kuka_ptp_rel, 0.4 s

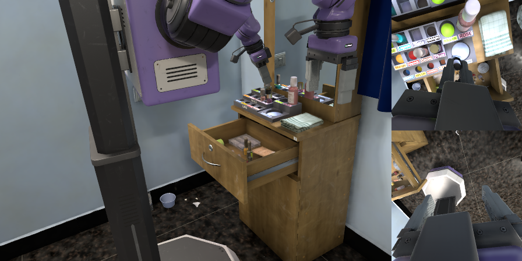R joints 154 47 26 135 -47 -69 77, 366 -214 919, 0 0 -100, 0 -100 0, 94. L joints 138 13 -2 116 23 -5 -49, 500 274 811, 32 -11 -94, -29 -96 1, 14. Torso joints 699. Base. Camera -116 -764 1159, 26 87 -41, 94 -33 -9

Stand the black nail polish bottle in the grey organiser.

L: PTP_REL {A1 -8.80, A2 -7.16, A3 -5.33, A4 -14.75, A5 9.07, A6 -7.11, A7 14.57}
L: GRIP(0.0)
